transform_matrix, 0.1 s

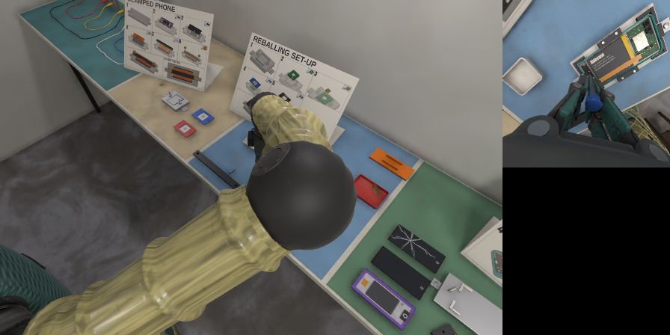R 747 -329 86, 0 0 -100, -93 -36 0, 8. Base. Camera 218 -550 856, 52 26 -81, 44 -90 -1
matrix: 0.361 -0.932 -0.001 0.747 -0.932 -0.361 -0.002 -0.329 0.002 0.002 -1.000 0.086; gripper: 0.008
base: 0.000 0.000 0.000

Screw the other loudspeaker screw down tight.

matrix: 0.240 -0.971 -0.006 0.749 -0.971 -0.240 0.001 -0.328 -0.002 0.006 -1.000 0.083; gripper: 0.007
